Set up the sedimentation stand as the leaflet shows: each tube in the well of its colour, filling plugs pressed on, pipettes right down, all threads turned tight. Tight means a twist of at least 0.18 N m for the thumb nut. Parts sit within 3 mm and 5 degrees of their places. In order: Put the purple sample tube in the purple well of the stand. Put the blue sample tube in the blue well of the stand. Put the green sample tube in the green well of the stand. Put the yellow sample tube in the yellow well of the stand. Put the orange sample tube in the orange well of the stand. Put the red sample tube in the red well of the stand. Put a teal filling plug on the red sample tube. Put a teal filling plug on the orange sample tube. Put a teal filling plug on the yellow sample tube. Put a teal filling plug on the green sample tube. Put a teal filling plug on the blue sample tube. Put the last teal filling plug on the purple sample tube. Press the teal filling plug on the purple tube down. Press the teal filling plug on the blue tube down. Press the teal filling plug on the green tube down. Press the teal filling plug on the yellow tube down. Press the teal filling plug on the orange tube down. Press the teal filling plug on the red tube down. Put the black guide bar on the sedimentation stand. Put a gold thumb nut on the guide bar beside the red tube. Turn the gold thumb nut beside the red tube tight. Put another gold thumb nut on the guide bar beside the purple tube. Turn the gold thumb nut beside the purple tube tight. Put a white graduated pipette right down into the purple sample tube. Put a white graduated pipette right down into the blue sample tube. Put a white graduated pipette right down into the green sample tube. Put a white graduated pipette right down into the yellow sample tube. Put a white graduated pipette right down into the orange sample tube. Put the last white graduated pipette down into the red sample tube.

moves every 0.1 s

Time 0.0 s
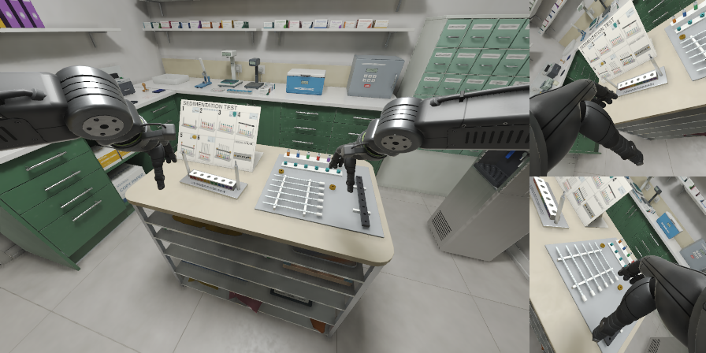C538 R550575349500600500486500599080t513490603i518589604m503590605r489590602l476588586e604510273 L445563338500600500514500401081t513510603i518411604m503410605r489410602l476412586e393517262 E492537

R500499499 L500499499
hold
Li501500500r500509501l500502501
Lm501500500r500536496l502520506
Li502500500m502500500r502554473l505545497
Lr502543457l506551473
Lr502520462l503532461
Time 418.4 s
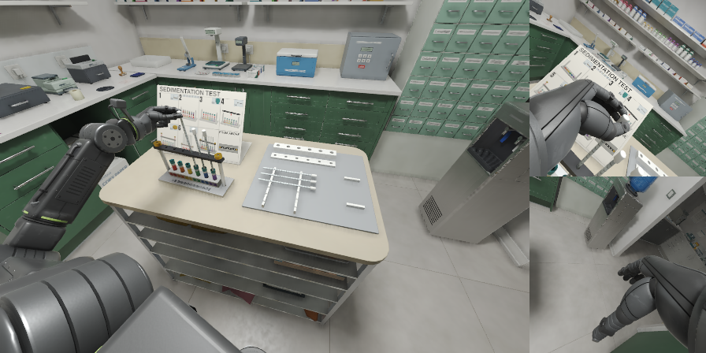C542 R621571262500600500587500550080t513490603i518589604m503590605r489590602l476588586e604511175 L435563390587517546547501411008t513471604i520451605m505451605r492466549l483468545e392586282 E531542

L500531499e503512492
L500529499e504512493
L500525498
L500518498
L500513498
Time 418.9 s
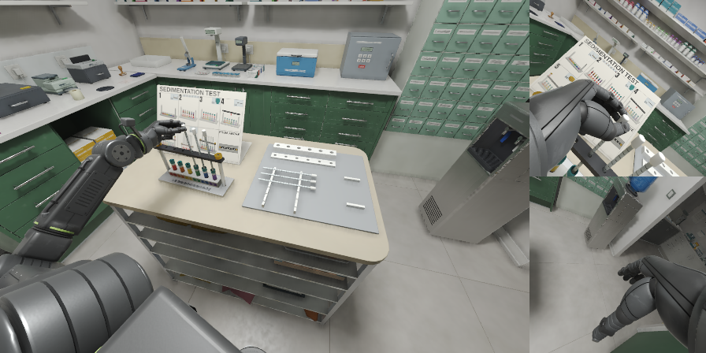C542 R621570262500600500587500550080t513490603i518589604m503590605r489590602l476588586e604511175 L435573390587517546547501411008t513471604i520451605m505451605r492466549l483468545e393591279 E531542

hold
L500503499500500501500
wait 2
Lt500493498i499504499m500503499l500501501
Lt500498500i500501500m500501500l500500501
Lt500501500i500499500m500499500l500499500
Lt500501500i500499500m500499500l500499500
Lt500502500i500498500m500498500
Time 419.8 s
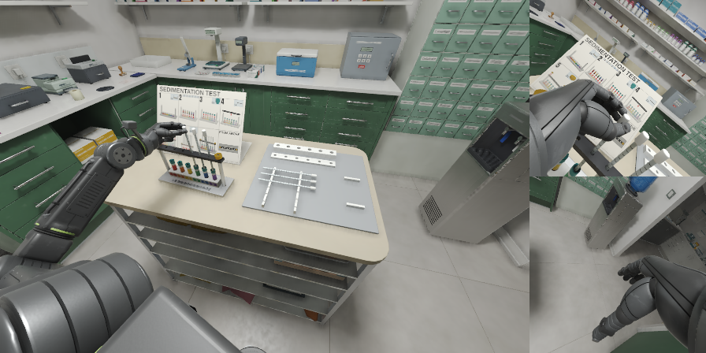C542 R621571262500600500587500550080t513490603i518589604m503590605r489590602l476588586e604511175 L435575390587518546547501411011t514473605i520450606m506450606r492466549l482467545e393591279 E531542

Lt500502500i500497500m500497500
Lt500505500i500495500m500494500r500500501
Lt499503500r500500503l500500501
Lt499502500i500497500r500501503l500501502
Lr499500505l500500501
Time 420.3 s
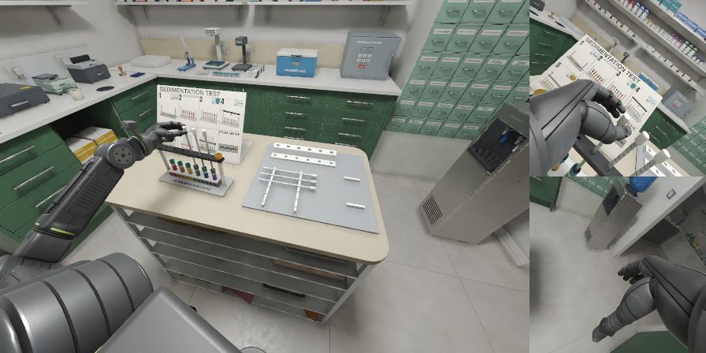C542 R621571262500600500587500550080t513490603i518589604m503590605r489590602l476588586e604511175 L435575390587518546547501412020t513477605i520444605m506444606r492467551l482468547e393591279 E531542

L499498498l500500501
L495495496l500500501
L490491494
L486481492r500500501l500500501
L488473490500501500500l501500501
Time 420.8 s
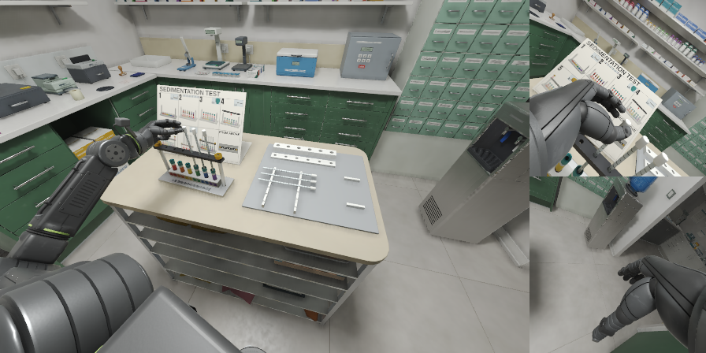C542 R621571262500600500587500550080t513490603i518589604m503590605r489590602l476588586e604511175 L432571388587518546547501412021t513477605i520444605m506444606r491467555l482468548e393590278 E531542

L508470491498503505500l501500501e495487506
L532472492497506511500l500500501e494479515
L553480493495508516500l500500501e494471523
L565488493494509520500e495466528
L570495493494509521500e497462532
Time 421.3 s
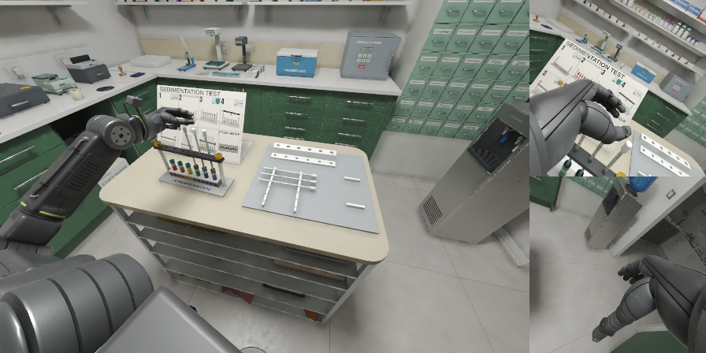C542 R621571262500600500587500550080t513490603i518589604m503590605r489590602l476588586e604511175 L447564386586536537538503408021t513477605i520444605m506444606r491467555l482468549e390582284 E531542

L570498493495509522500
L568501493496510522500
L565505493496510523500
L562510494497510523500
L560515494497509523500
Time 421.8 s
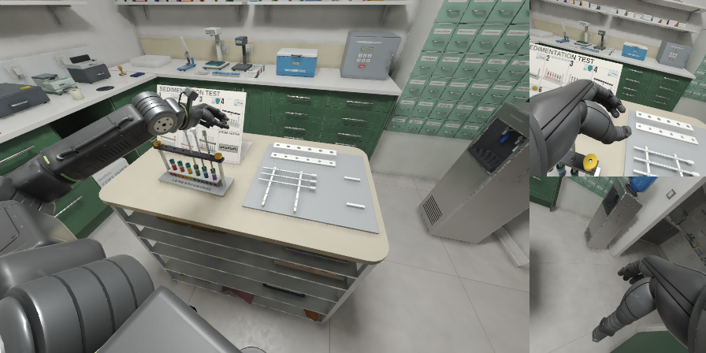C542 R621570262501600500587499550080t513490603i518589604m503590605r489590602l476588586e604511175 L473566383574563523524508403021t513477605i520444605m506444606r491467555l482468549e392563299 E531542

L559521494498509523500
L559525494499509523500e532455542
L559529493500509524500e540461543
L560532493500509523500
L560534493500509523500
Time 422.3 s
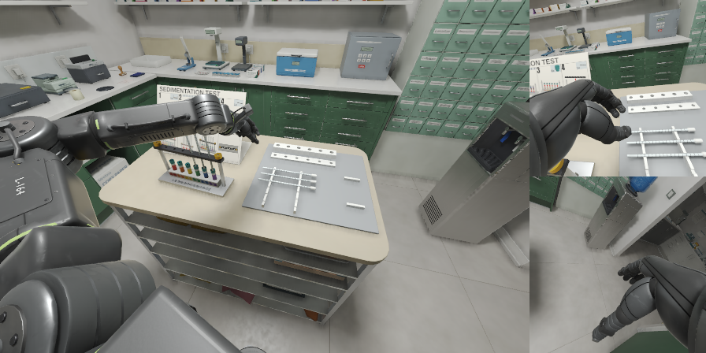C542 R621570262501600500587499550080t513490603i518589604m503590605r489590602l476588586e604511175 L496578381552584515509512401021t513477605i520444605m506444606r491467555l482468549e405545315 E531542

L560535493501509523500
L560535492502509523500e569475538
L560535492504508523500e575479534
L560536492505508523500e582485530
L561536492505508523500e586490524
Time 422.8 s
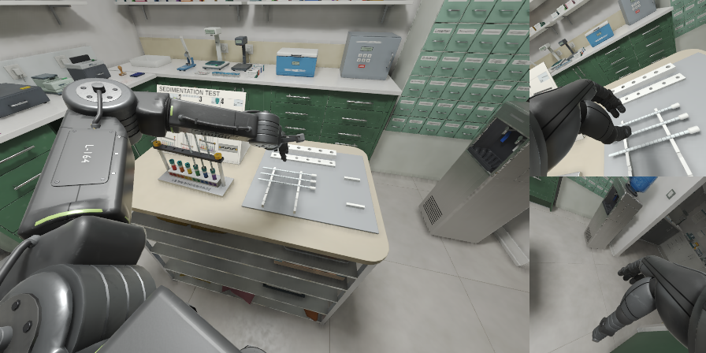C542 R620570262501600500587499550080t513490603i518589604m503590605r489590602l476588586e604511175 L519593379525596513493515401021t513477605i520444605m506444606r491467555l482468549e432536330 E531542

L561537492506507523500e589497518
L560538492506507523500e590504511
L557539493507507521500e586512505
L551540493507506519500e579518499
L538539494506505514500e561522497
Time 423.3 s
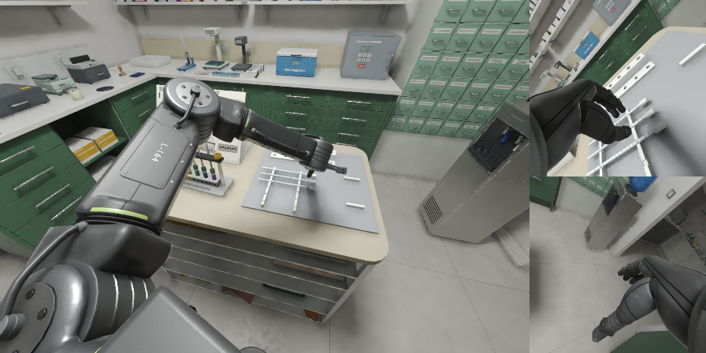C542 R620570262500600500587500550080t513490603i518589604m503590605r489590602l476588586e603511175 L541609376497598520479518404021t513477605i520444605m506444606r491467555l482468549e466537335 E531542

L524536496504503509500e542523497
L512529498e525519498
L504522499
L500513500
hold
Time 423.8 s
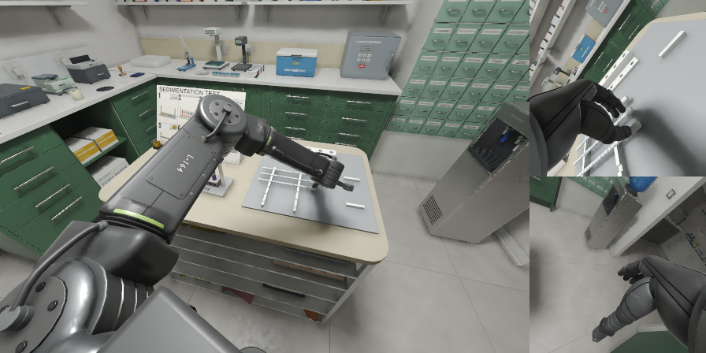C542 R620571262500600500587500550080t513490603i518589604m503590605r489590602l476588586e603511175 L546619376491597522476520405021t513477605i520444605m506444606r491467555l482468549e477544334 E531542

hold
hold
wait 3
L497500500
L497500501
hold
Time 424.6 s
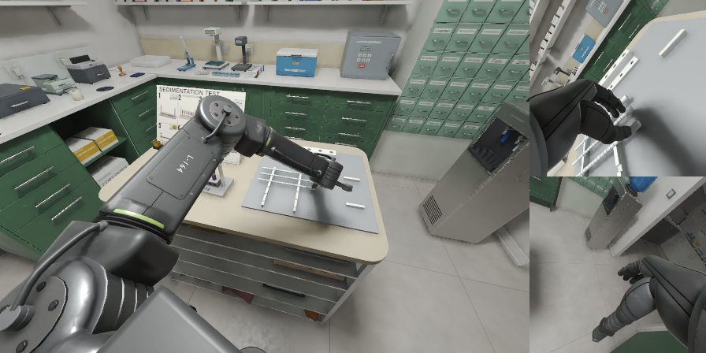C542 R620571262500600500587500550080t513490603i518589604m503590605r489590602l476588586e603511175 L545620376491597522476520405021t513477605i520444605m506444606r491467555l482468549e477544334 E531542

hold
hold
L499503498
L499507497
L499513496
L499515497e499519502
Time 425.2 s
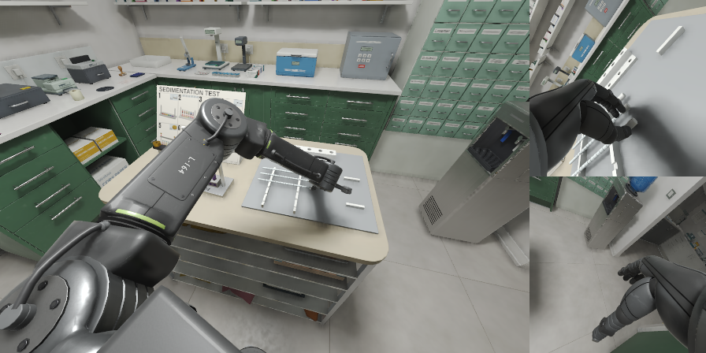C542 R620571262500600500587500550080t513490603i518589604m503590605r489590602l476588586e603511175 L545622375491597522476520405021t513477605i520444605m506444606r491467555l482468549e477546334 E531542

L499514498
L499511499
hold
hold
hold
hold
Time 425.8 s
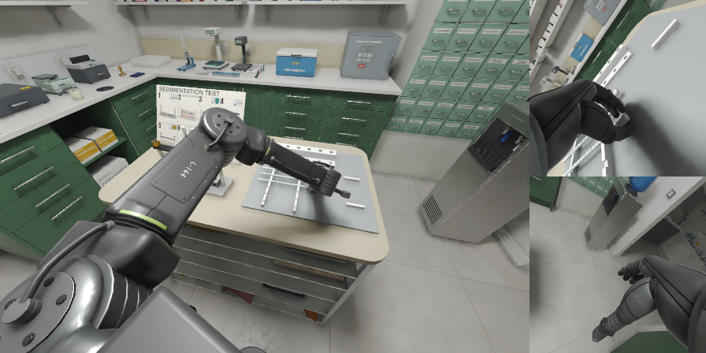C542 R620570262500600500587500550080t513490603i518589604m503590605r489590602l476588586e603511175 L545626375491597522476520405021t513477605i520444605m506444606r491467555l482468549e477550335 E531542

Lt500496500i500503500m500504500
Lt500494500i500505500m500506500
Lt500494500i500506500m500506500
Lt500494500i500506500m500506500
Lt500496499i500502499m500503499
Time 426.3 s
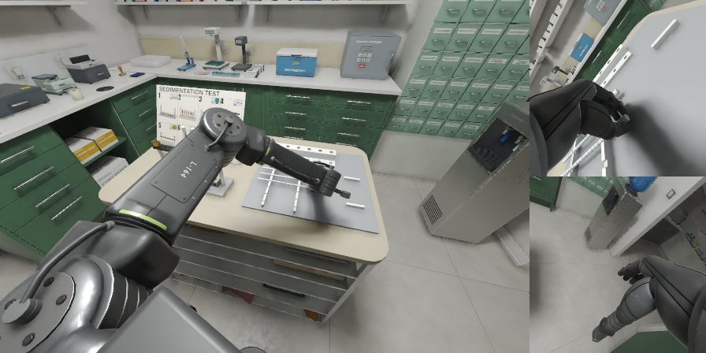C542 R620570262500600500587500550080t513490603i518589604m503590605r489590602l476588586e603511175 L545626375491597522476520405009t513472605i520450606m506450606r491467555l482468549e477550335 E531542

Lt501492497i499503499m499504498r500499498l500499499
Lt501489496i499503498m499504497r500500497l501500498
Li499504499l501499498
Li500505498m500506498r500500498l501499498
Lr500500498l501500498
Lr500500498l500500498
hold
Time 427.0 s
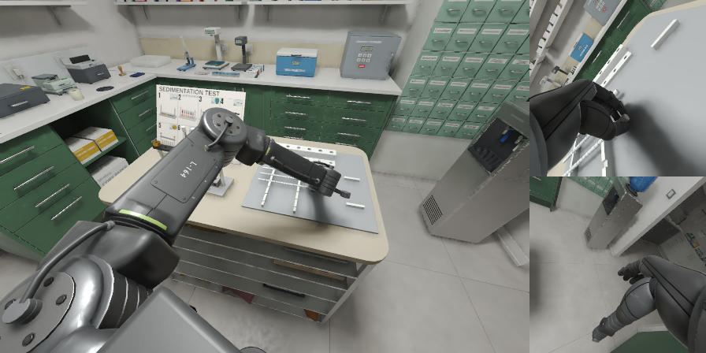C542 R620570262500600500587500550080t513490603i518589604m503590605r489590602l476588586e603511175 L545626375491597522476520405007t513471604i520450605m506451606r492466551l482467546e477550335 E531542

Lr500500498l500500498
Ll501501500
hold
hold
Lr500499499
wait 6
L499492500
L498483500
L497470499
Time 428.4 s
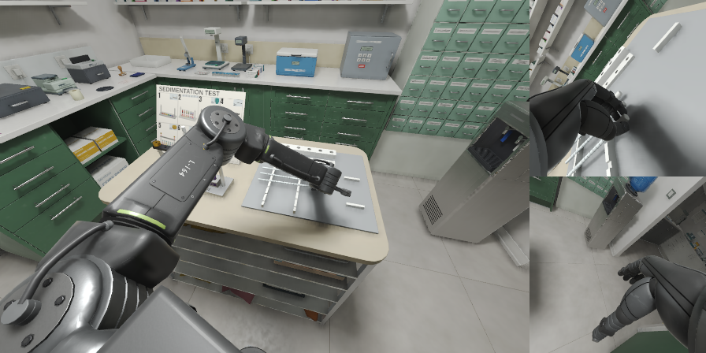C542 R620570262500600500587500550080t513490603i518589604m503590605r489590602l476588586e603511175 L545623375492597522476520405007t513471604i520451605m506451606r492466549l483468545e476549335 E531542

L493460498500499498500
L483450495498499495500e471471502
L472444492497497491500e455466501
L459443489495496487500e439467499
L450445487494495484500
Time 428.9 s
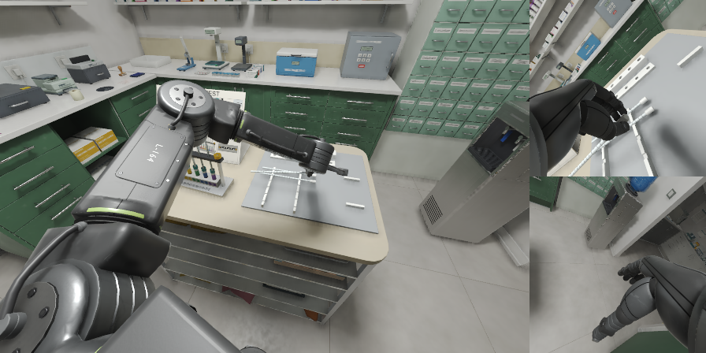C542 R620570262500600500587500550080t513490603i518589604m503590605r489590602l476588586e603511175 L537603373501598519481519404007t513471604i520451605m506451606r492466549l483468545e463538335 E531542

L445446485494495483500
L443448484494494482500
L442449484494494482500
L442449484495494481500
L442449483496493481500
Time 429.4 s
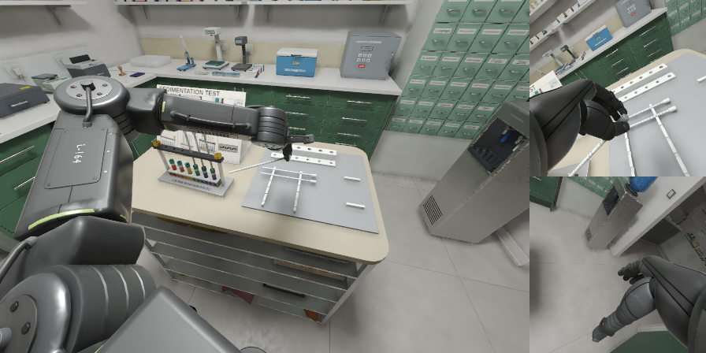C542 R620570262500600500587500550080t513490603i518589604m503590605r489590602l476588586e604511175 L515582367525596513493516401007t513471604i520451605m506451606r492466549l483468545e431534329 E531542

L443449483496493481500e428514464
L443450483496493481500e432520460
L443450483497493480500e440526458
L443450483498493480500
L443450483498493480500
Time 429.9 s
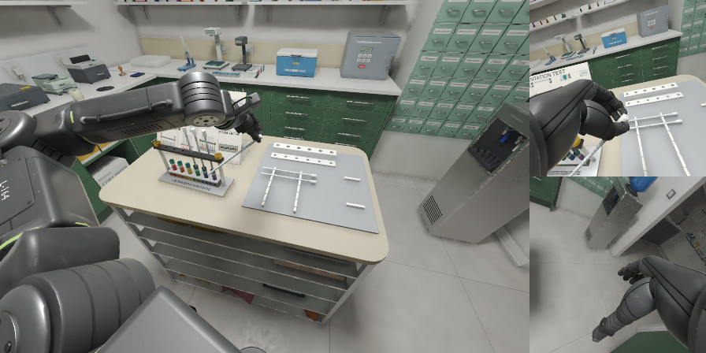C542 R621571262500600500587500550080t513490603i518589604m503590605r489590602l476588586e604511175 L494562361548586514506512401007t513471604i520451605m506451606r492466549l483468545e404543314 E531542

L442451485499493480500
L441452487499493479500
L440454493500492478500
L439456500500491478500
L440463512501491477500e489535475
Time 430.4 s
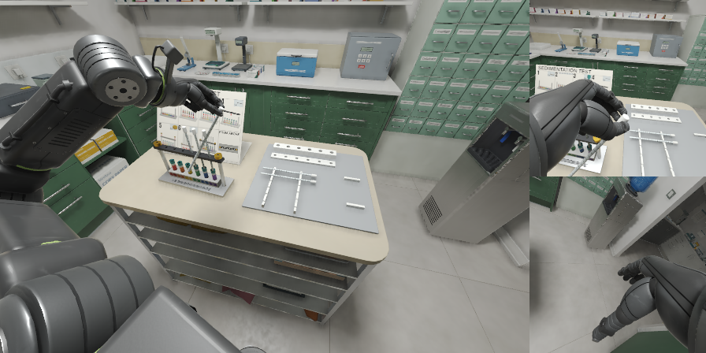C542 R621571262500600500587500550080t513490603i518589604m503590605r489590602l476588586e604511175 L471543358570569520520508402007t513471604i520451605m506451606r492466549l483468545e392559299 E531542

L441471524502490476500e493532479
L442481535503490477500e495529482
L441488542504490477500e497524485
L441495546505490478500e499521488
L441498547505490479500e500516492
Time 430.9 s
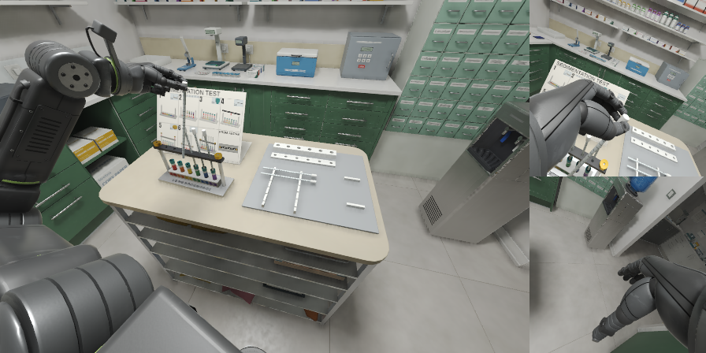C542 R621570262500600500587500550080t513490603i518589604m503590605r489590602l476588586e604511175 L449536374584543532534503406007t513471604i520451605m506451606r492466549l483468545e390569292 E531542

L442501546506490481500e501513495
L445503543506490482500e501509497
L452504538505491485500e502506501
L460506532504492487500
L472509522503494491500
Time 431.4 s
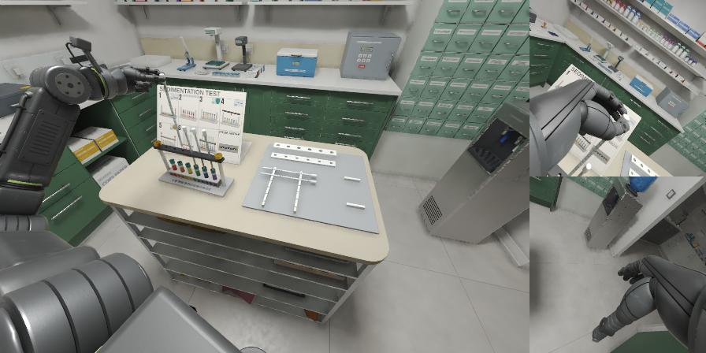C542 R621570262500600500587500550080t513490603i518589604m503590605r489590602l476588586e604511175 L430536390588522543544500410007t513471604i520451605m506451606r492466549l483468545e390573291 E531542

L483511513503496494500
L492509506
L497505501
hold
hold
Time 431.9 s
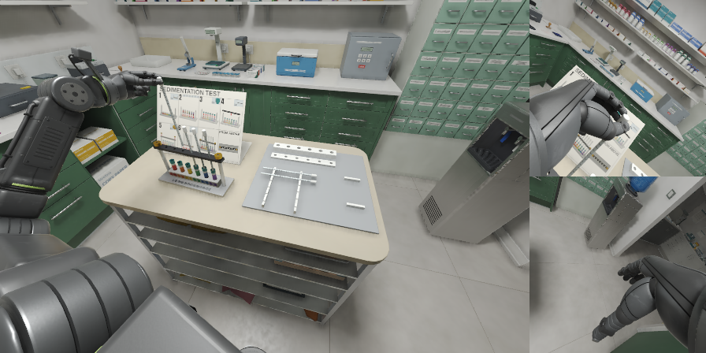C542 R621570262500600500587500550080t513490603i518589604m503590605r489590602l476588586e604511175 L427539393587518546546500411007t513471604i520451605m506451606r492466549l483468545e390574290 E531542

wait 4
L501498497
hold
hold
L501499498
hold
hold
L500501499
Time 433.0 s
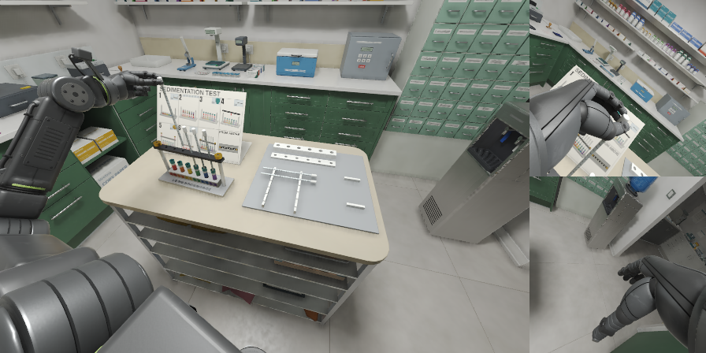C542 R621570262500600500587500550080t513490603i518589604m503590605r489590602l476588586e604511175 L427539392587518546546500411007t513471604i520451605m506451606r492466549l483468545e390574290 E531542

L499504499500500501500
L498506498499500501500
L498508498
L499507498
L499505498
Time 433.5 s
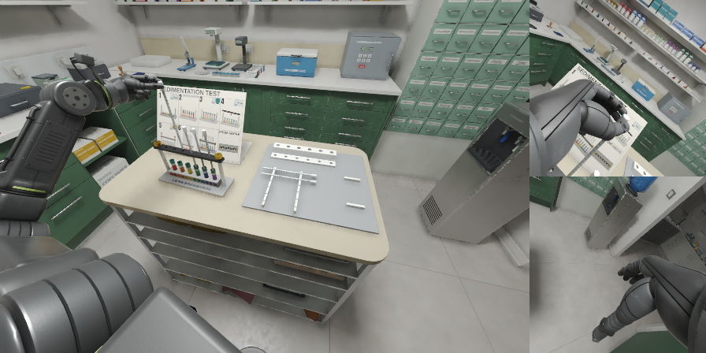C542 R621570262500600500587500550080t513490603i518589604m503590605r489590602l476588586e604511175 L427542393587519546546500411007t513471604i520451605m506451606r492466549l483468545e390575289 E531542

hold
hold
L500500499
hold
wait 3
L499501499
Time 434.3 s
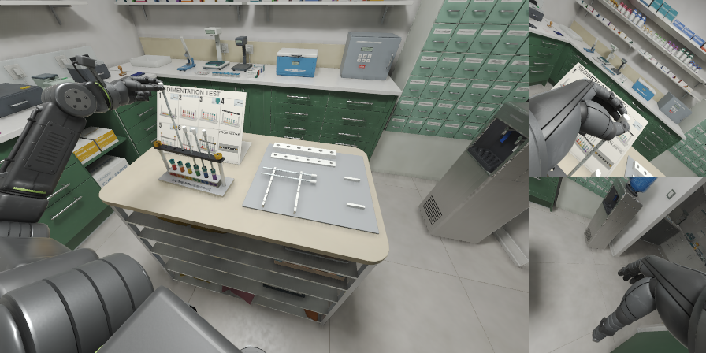C542 R621570262500600500587500550080t513490603i518589604m503590605r489590602l476588586e604511175 L426543393587519545546500411007t513471604i520451605m506451606r492466549l483468545e390576289 E531542

L499502499
L499504499
L500506499
L500509499
L500513498
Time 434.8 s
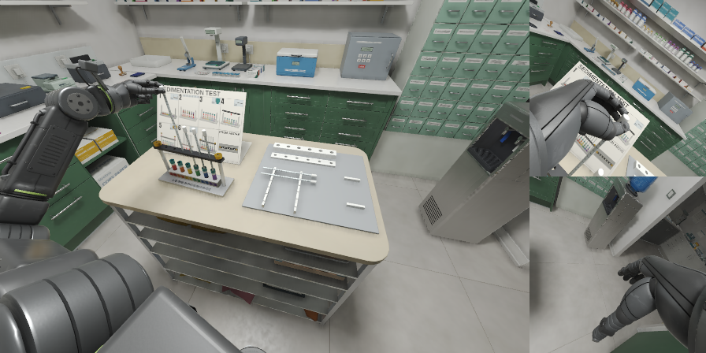C542 R621570262500600500587500550080t513490603i518589604m503590605r489590602l476588586e604511175 L426545393587519546546500411007t513471604i520451605m506451606r492466549l483468545e390576288 E531542

L500517498
L500521498e502512494
L500524499
L500524499
L500522499
